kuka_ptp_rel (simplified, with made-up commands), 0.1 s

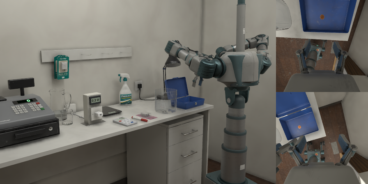R joints 133 46 -123 128 -100 66 -98, 478 -184 254, 50 0 -87, 0 -100 0, 96. L joints 114 11 -108 104 95 -76 106, 449 -24 189, 21 6 -98, 27 -96 0, 70. Torso joints 346. Base. Camera -1306 1333 561, 89 -42 -19, -43 -90 -1

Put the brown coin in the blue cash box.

END
